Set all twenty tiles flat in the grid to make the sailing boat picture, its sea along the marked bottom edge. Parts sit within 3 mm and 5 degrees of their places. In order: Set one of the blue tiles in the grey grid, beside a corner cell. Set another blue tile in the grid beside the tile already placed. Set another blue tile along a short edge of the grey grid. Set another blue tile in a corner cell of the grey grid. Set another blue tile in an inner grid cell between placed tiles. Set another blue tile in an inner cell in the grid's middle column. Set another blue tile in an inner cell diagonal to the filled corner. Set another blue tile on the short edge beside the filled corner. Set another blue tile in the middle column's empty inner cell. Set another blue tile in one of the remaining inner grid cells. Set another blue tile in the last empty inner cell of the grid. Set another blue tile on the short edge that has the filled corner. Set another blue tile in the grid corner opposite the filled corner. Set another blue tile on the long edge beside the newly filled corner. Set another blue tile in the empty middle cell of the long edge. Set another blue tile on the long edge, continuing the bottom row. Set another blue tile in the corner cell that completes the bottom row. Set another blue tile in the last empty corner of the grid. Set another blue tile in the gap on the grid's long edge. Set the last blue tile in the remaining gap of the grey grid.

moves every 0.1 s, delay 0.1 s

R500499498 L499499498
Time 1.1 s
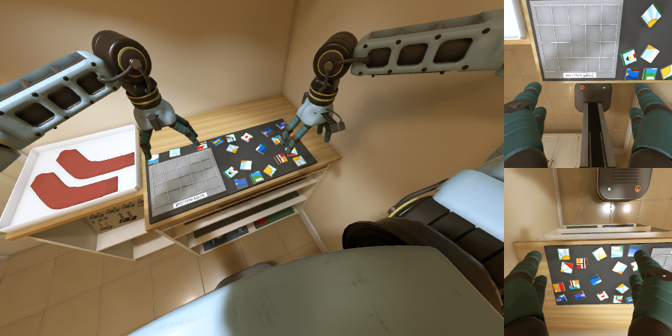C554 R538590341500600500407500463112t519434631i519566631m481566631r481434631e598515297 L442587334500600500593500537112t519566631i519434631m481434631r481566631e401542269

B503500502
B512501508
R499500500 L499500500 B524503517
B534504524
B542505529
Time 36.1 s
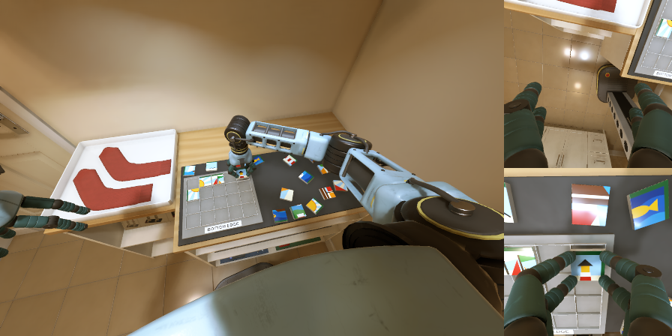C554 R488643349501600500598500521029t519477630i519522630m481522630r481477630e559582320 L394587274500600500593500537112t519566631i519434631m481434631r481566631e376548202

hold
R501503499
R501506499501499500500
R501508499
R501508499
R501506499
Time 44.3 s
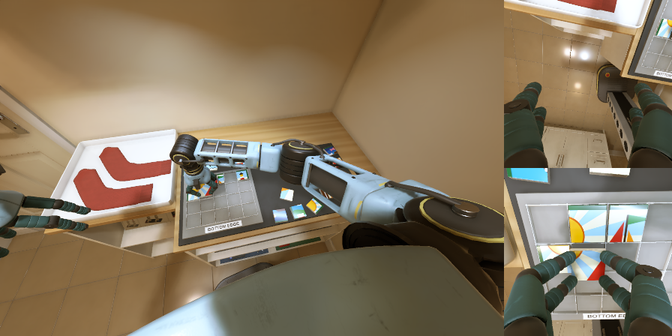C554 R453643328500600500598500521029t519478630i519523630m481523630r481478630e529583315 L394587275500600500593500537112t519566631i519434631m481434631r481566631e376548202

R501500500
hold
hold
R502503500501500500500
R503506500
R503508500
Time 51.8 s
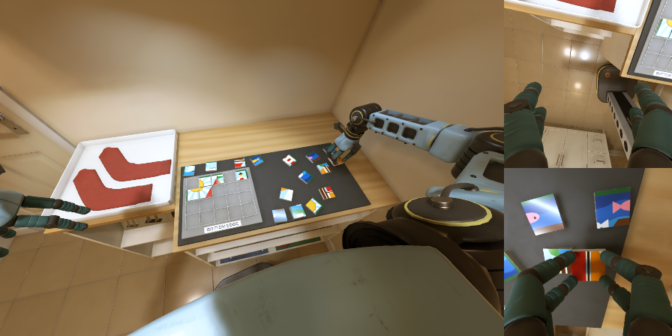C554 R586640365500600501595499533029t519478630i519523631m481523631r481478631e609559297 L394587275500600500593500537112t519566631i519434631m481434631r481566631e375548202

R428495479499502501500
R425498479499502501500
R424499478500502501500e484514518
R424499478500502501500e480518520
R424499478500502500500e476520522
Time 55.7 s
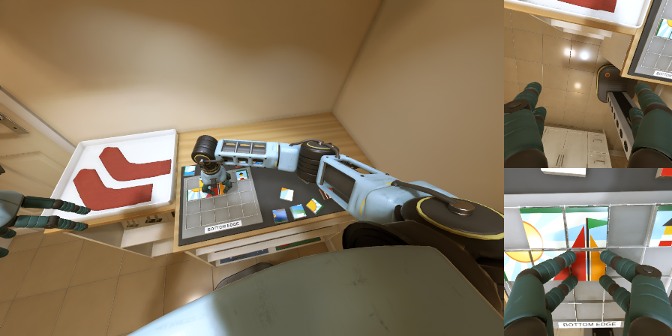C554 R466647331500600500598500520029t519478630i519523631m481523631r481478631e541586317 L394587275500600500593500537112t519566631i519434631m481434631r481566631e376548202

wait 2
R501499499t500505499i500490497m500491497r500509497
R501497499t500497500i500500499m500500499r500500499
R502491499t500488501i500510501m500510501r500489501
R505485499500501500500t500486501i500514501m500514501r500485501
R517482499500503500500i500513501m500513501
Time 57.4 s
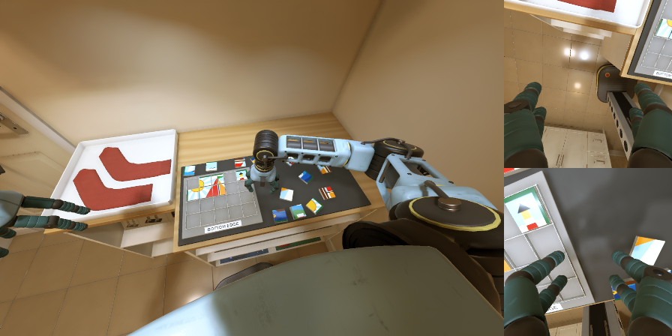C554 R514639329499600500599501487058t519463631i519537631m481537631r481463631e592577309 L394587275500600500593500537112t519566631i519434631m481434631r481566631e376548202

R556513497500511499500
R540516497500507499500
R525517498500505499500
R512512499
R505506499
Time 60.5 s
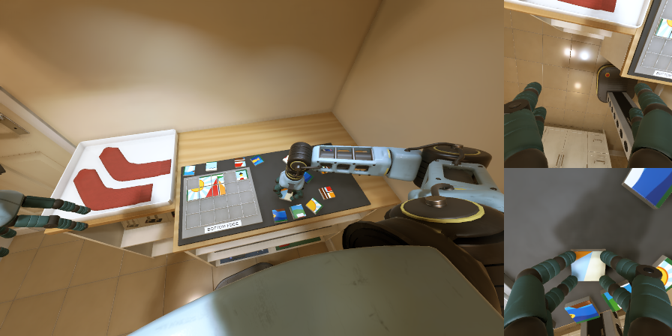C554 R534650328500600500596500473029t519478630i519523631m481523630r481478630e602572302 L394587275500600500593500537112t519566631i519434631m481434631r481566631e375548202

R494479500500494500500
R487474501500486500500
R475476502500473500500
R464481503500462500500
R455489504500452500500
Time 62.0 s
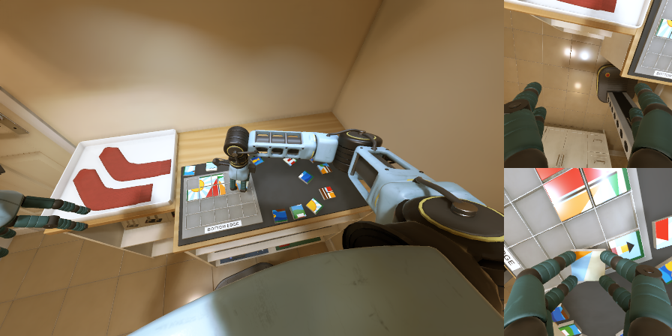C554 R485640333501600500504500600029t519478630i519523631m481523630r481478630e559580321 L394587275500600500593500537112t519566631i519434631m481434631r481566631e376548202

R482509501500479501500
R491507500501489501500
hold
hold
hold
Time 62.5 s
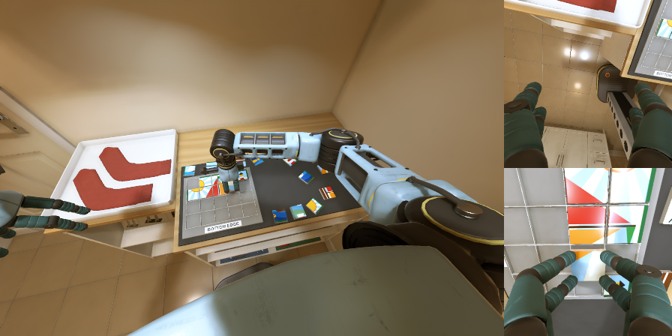C554 R478643334500600500479500598029t519478630i519523631m481523630r481478630e554580322 L394587275500600500593500537112t519566631i519434631m481434631r481566631e376548202

hold
hold
hold
R502500499
hold
hold
R502499500
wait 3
R500503499
R500506498
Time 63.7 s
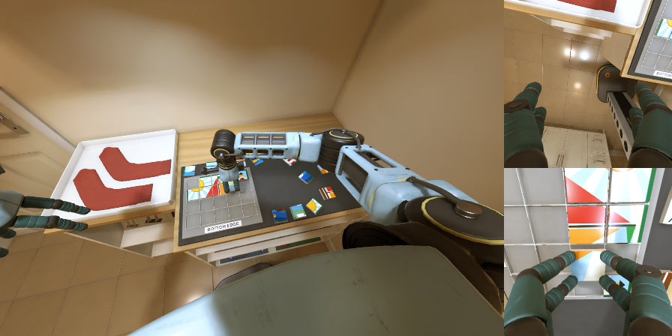C554 R479643334500600500479500598029t519478630i519523631m481523630r481478630e554580322 L394587275500600500593500537112t519566631i519434631m481434631r481566631e376548202

R500508498
R501508499
R501507500
R501505500500500500500
hold
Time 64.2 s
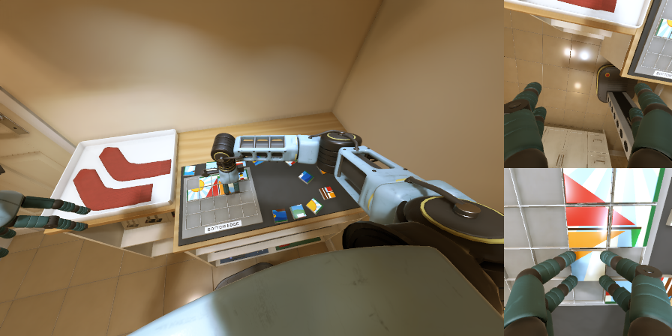C554 R478647334500600500479500598029t519478630i519523631m481523630r481478630e554581321 L394587275500600500593500537112t519566631i519434631m481434631r481566631e376548202

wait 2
R501499499t500505499i500490498m500491498r500509498
R501497499t500497500i500500499m500500499r500500499
R502491500t500488501i500510501m500510501r500489501
R506485502500502500500t500485501i500514501m500514501r500485501
R517482509500507500500i500513501m500513501
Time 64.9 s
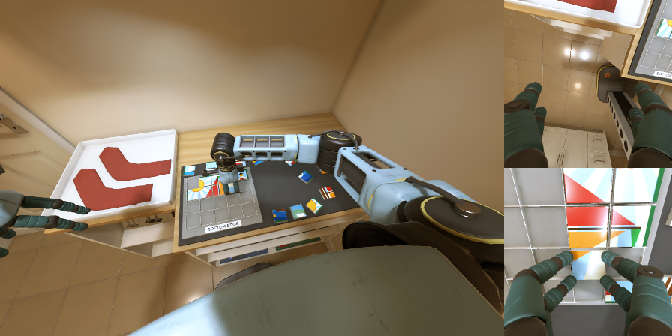C554 R479644334500600500480500598045t519468631i519529631m481530631r481470631e554580321 L394587275500600500593500537112t519566631i519434631m481434631r481566631e376548202

R531483517500514500500t500495500
R547487526499521500500
R558492533499527500500
R566496537500530500500
R570498539500532500500
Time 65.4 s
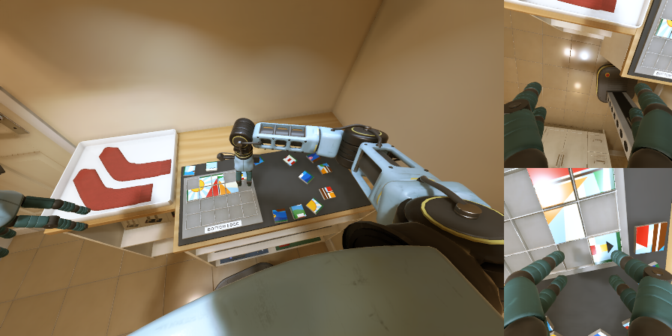C554 R497640345500600499510501599057t519463631i519537631m481537631r481463631e570577321 L394587275500600500593500537112t519566631i519434631m481434631r481566631e376548202

R571499540500533499500
R571500540500533499500
R571500540500533499500
R569502539501532500500
R562507536501529500500
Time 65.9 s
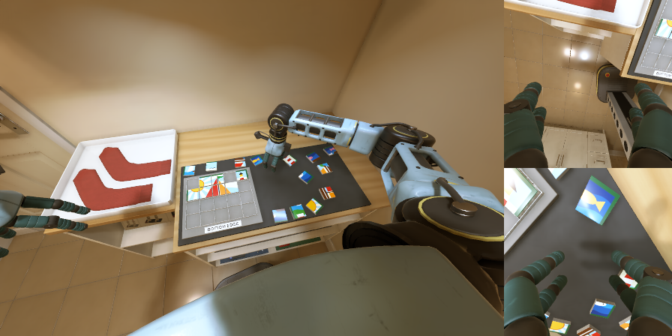C554 R527640362499600499556501583057t519463631i519537631m481537631r481463631e586572315 L394587275500600500593500537112t519566631i519434631m481434631r481566631e376548202

R553512530501525499500
R538516521500518499500
R524517513500511499500
R511513505
R505507501501502500500
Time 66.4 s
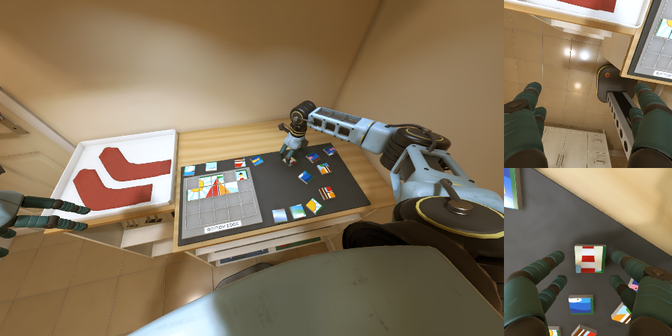C554 R543646372500600499575501566057t519463631i519537631m481537631r481463631e589572313 L394587275500600500593500537112t519566631i519434631m481434631r481566631e375548202

hold
hold
R500499499
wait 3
R499499499
R498499499
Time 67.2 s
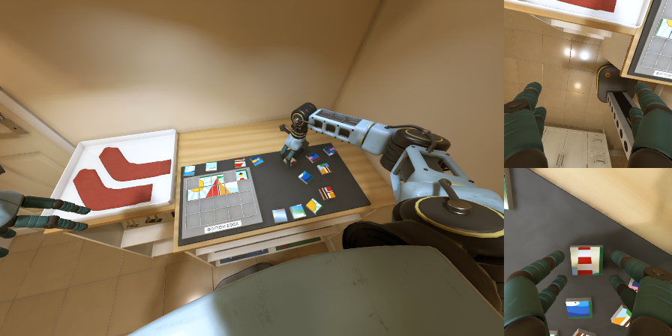C554 R543646372500600500575500566057t519463631i519537631m481537631r481463631e589572313 L394587275500600500593500537112t519566631i519434631m481434631r481566631e375548202

hold
hold
hold
R501504499t500505500i500495500m500495500r500505500
R501508499
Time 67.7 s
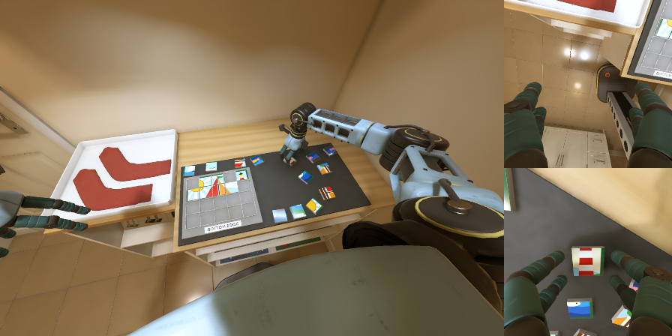C554 R542647372500600500575500566056t519464631i519536631m481536631r481464631e589573313 L394587275500600500593500537112t519566631i519434631m481434631r481566631e375548202

R501510499t500505500m500495500
R501509499t500505500i500495500m500495500r500505500
R500506499t500505500i500495500m500495500r500505500
Rt500505500i500494500m500495500r500506500
R501501499t500505500i500494500m500495500r500506500
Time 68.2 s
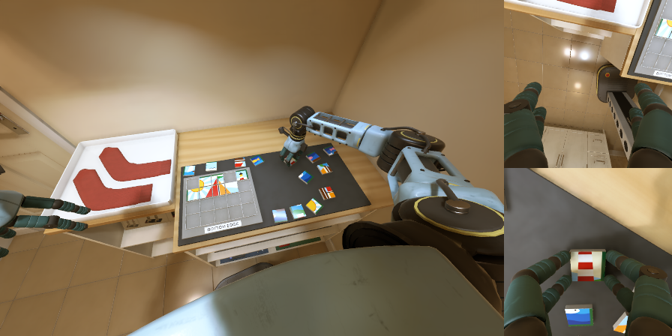C554 R542650372500600500575500566041t519472631i519529632m481529631r481471632e588574313 L394587275500600500593500537112t519566631i519434631m481434631r481566631e375548202

Rt500501500i500499500m500495500r500506500
R501501499500500499500t500502499i500496499m500496499r500504499
Rt500507498i500489497m500491498r500510497
Rt500508498i500487497m500489497r500512497
Rt500508498i500488497m500489497r500512497
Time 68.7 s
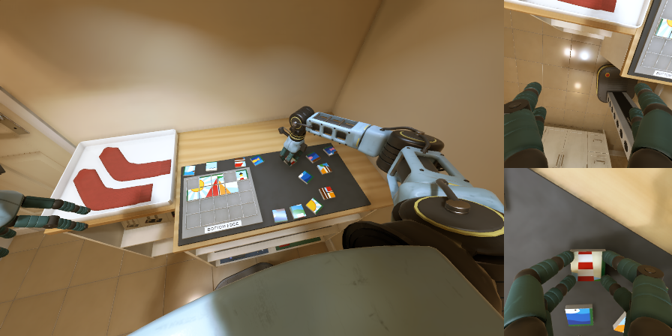C554 R542650372500600500575500566029t519478630i519523630m481523630r481478630e588574314 L394587275500600500593500537112t519566631i519434631m481434631r481566631e376548202

Rt500507498i500488497m500489497r500511497
R501500499r500512497
R501495499
R500488498500501500500
R494479495501502500500
R486474489501504500500
R473475480500508500500
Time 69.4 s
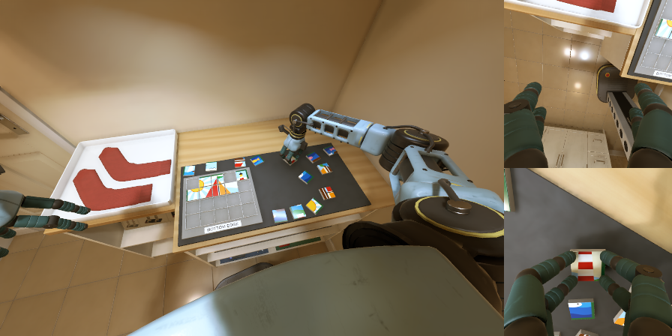C554 R541644370501600501577499564029t519478630i519523630m481523630r481478631e589572313 L394587274500600500593500537112t519566631i519434631m481434631r481566631e375548202

R460480472500511500500
R449488465499514500500
R443494461499516501500
R441497459500517501500
R440499458500517501500
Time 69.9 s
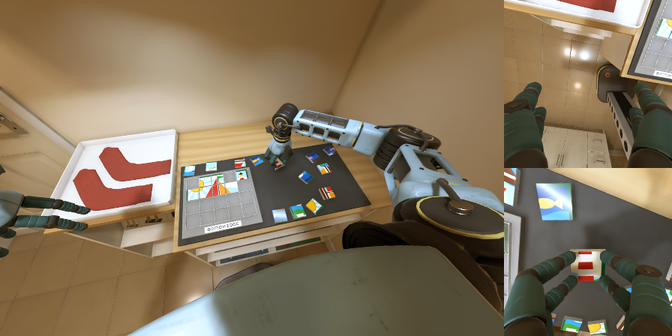C554 R520639356500600500588499547029t519478630i519523630m481523630r481478631e584574316 L394587275500600500593500537112t519566631i519434631m481434631r481566631e376548202

R441500458500517500500
R443501459499516500500
R448503463499514500500
R456506469500512501500
R468509477500509501500
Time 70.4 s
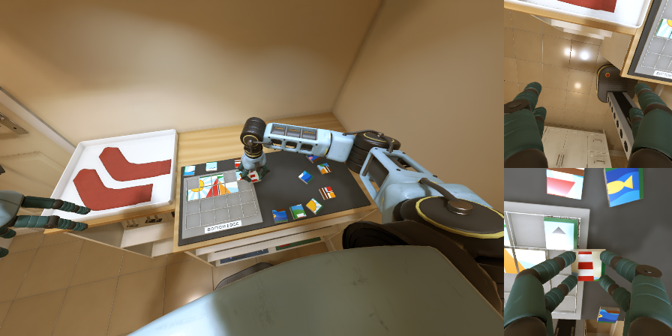C554 R497640340501600500596499527029t519478630i519523630m481523630r481478631e570581319 L394587275500600500593500537112t519566631i519434631m481434631r481566631e376548202

R480510484500507501500
R490507492
hold
hold
hold
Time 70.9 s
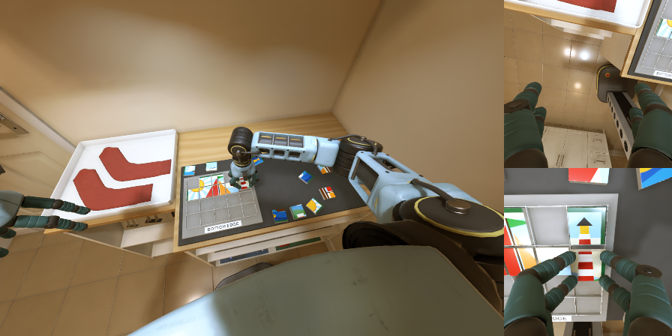C554 R491643337500600500598500521029t519478630i519523630m481523630r481478631e565583319 L394587275500600500593500537112t519566631i519434631m481434631r481566631e376548202

hold
R501499499
hold
R502499499
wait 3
R501503500
R500506500
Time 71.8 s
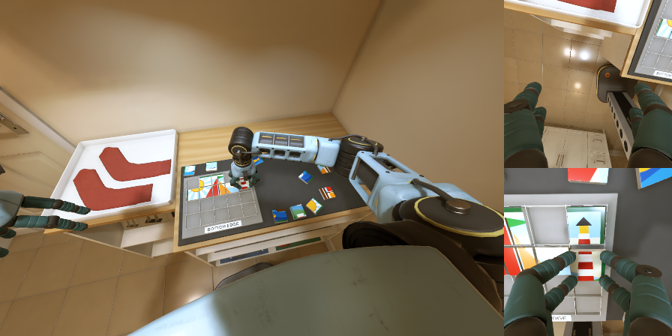C554 R491643336500600500598500521029t519478630i519523630m481523630r481478631e566583318 L394587275500600500593500537112t519566631i519434631m481434631r481566631e376548202

R500508500
R501508500
R501507499
R501505499
hold
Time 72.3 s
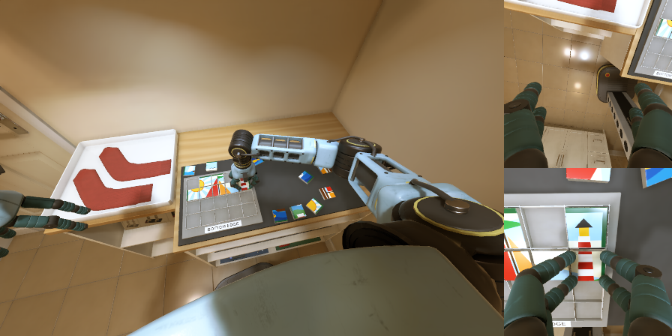C554 R491646337500600500598500521029t519478630i519523630m481523630r481478631e565584318 L394587275500600500593500537112t519566631i519434631m481434631r481566631e376548202

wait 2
R501499500t500505499i500490497m500491497r500509497
R501497500t500497501i500500499m500500499r500500499
R502491500t500489501i500511501m500511501r500489501
R505485499t500486501i500515501m500515501r500486501
R518482497r500487501
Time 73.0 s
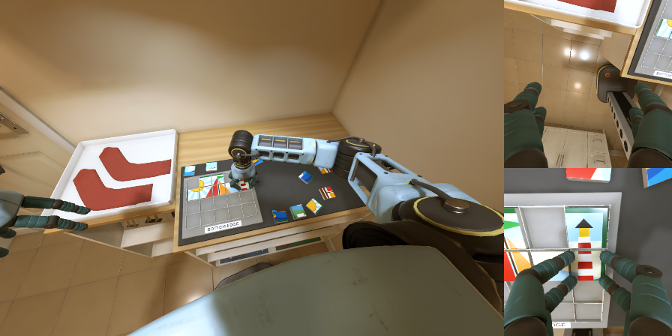C554 R491645337500600500598500521039t519471631i519527631m481527631r481473631e566583318 L394587275500600500593500537112t519566631i519434631m481434631r481566631e376548202

R533483496
R551487495m500503500
R564492494
R573496494
R577498493
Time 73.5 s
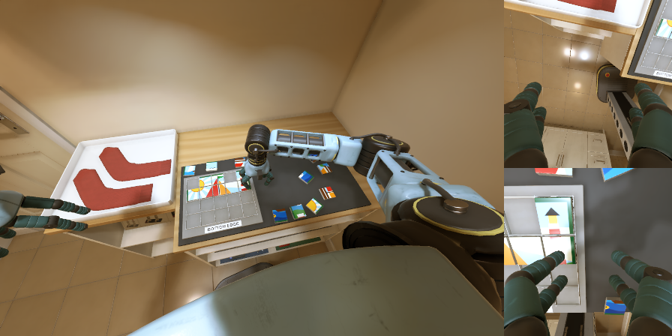C554 R509639335500600501598500521057t519463631i519537631m481537631r481463631e585577313 L394587275500600500593500537112t519566631i519434631m481434631r481566631e376548202

R579499493
R580500492500499499500
R580500492
R579500492
R579500492
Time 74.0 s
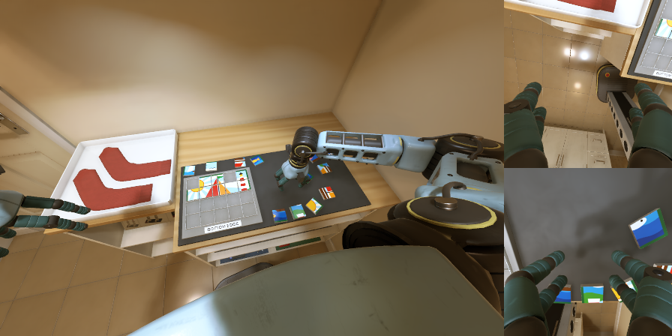C554 R542639333500600501598500522058t519463631i519537631m481537631r481463631e609561297 L394587275500600500593500537112t519566631i519434631m481434631r481566631e375548202

R577502493
R569507494
R558512495
R541516496
R525517497
